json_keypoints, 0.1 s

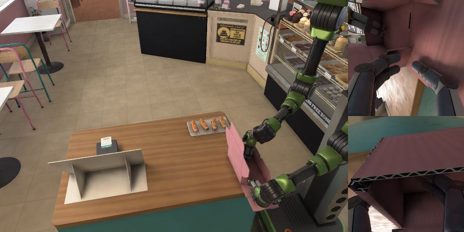R 454 -93 24, 34 0 -94, 2 100 0, 54, tips 0 -36 145, 12 34 146, -12 35 146. L 491 145 35, 1 -85 -53, 0 53 -85, 20, tips 0 19 146, 12 -18 146, -12 -17 147. Base. Camera 943 877 1123, -9 -78 -62, -99 15 -4
{"right": {"points": [412.5, -92.7, 136.3, 452.9, -130.0, 23.4, 454.5, -56.4, 23.7], "thumb": [0.0, -36.0, 145.1], "index": [11.5, 34.2, 146.2], "middle": [-11.5, 35.3, 146.4]}, "left": {"points": [489.7, 246.5, 98.6, 491.2, 155.0, 18.4, 491.3, 134.1, 52.1], "thumb": [0.0, 19.2, 145.7], "index": [11.5, -17.6, 146.4], "middle": [-11.5, -17.4, 146.5]}, "base": [0.0, 0.0, 0.000]}

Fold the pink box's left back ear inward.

{"right": {"points": [411.8, -91.2, 125.7, 451.8, -135.8, 14.0, 453.8, -54.2, 12.0], "thumb": [0.0, -36.0, 145.2], "index": [11.5, 49.2, 149.2], "middle": [-11.5, 35.6, 146.5]}, "left": {"points": [479.1, 208.8, 99.1, 478.3, 117.5, 18.6, 477.9, 96.2, 52.9], "thumb": [0.0, 19.5, 145.7], "index": [11.5, -18.3, 146.7], "middle": [-11.5, -17.8, 146.7]}, "base": [0.0, 0.1, 0.000]}
